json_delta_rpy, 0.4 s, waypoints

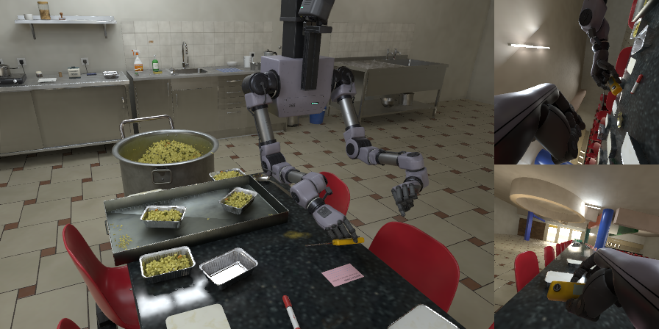R 671 -177 932, 50 39 -77, 86 -19 47, 15, tips 13 25 124, 22 64 125, 5 45 63, -12 43 55, -28 41 50. L 693 20 999, 73 -48 -49, 13 80 -59, 0, tips 21 -44 81, 20 -45 124, 5 -43 75, -11 -40 66, -27 -38 60. Base. Camera 1388 -878 1599, -83 38 -40, 41 91 1

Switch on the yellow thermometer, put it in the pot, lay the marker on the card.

{"right": {"position": {"x": 55.9, "y": 46.0, "z": 41.3}, "rotation": {"roll": -5.3, "pitch": -8.3, "yaw": 3.1}, "grip": 0.00, "thumb": {"thumb_x": 9.0, "thumb_y": 35.0, "thumb_z": -14.0}, "index": {"index_x": -3.0, "index_y": -31.8, "index_z": -15.1}, "middle": {"middle_x": 0.0, "middle_y": 0.0, "middle_z": -0.1}, "ring": {"ring_x": 0.2, "ring_y": -0.7, "ring_z": 0.5}, "little": {"little_x": 0.3, "little_y": -0.3, "little_z": 0.3}}, "left": {"position": {"x": 19.1, "y": -60.0, "z": 12.2}, "rotation": {"roll": 2.0, "pitch": 6.8, "yaw": -7.6}, "thumb": {"thumb_x": 0.0, "thumb_y": -0.8, "thumb_z": -0.1}, "index": {"index_x": 0.5, "index_y": -1.4, "index_z": 0.7}, "middle": {"middle_x": 0.0, "middle_y": -0.2, "middle_z": 0.3}, "ring": {"ring_x": 0.1, "ring_y": 0.0, "ring_z": -0.1}, "little": {"little_x": 0.1, "little_y": -0.2, "little_z": 0.6}}}
